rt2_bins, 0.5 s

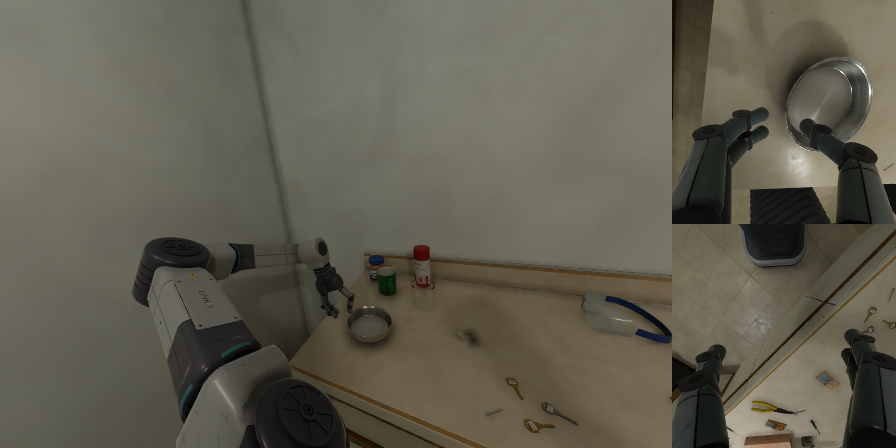R 488 49 250, 0 0 -100, 0 100 0, 126, tips 0 -75 146, 12 74 147, -12 74 147. L 242 740 77, 25 -8 -96, 83 -50 26, 34, tips 0 26 145, 12 -25 147, -12 -25 147. Camera 100 93 551, 24 94 -25, 95 -27 -13

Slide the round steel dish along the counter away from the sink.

0 128 128 128 128 128 128 0 128 128 128 128 128 128 128 128 128 134 125 109 128 128 128 186 128 128 128 128 128 128 128 128 128
